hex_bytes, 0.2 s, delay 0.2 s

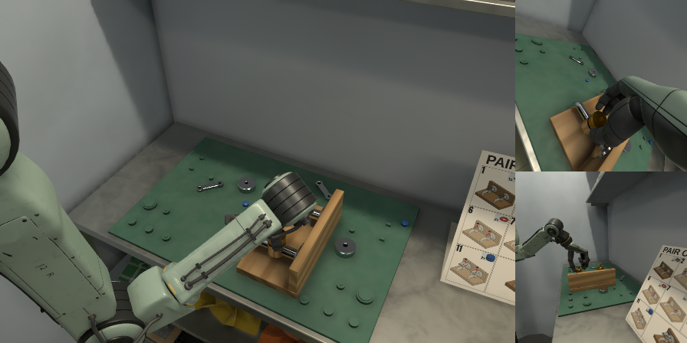R 17 724 614, 1 100 1, 0 -1 100, 41, tips 20 26 149, 31 86 150, 8 86 150, -13 48 80. Base. Camera 841, -2 66 75, 100 3 0

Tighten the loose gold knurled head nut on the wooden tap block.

7FC7F88027F67FE6EFB508047E780280081680080082A7F4800800800800800800
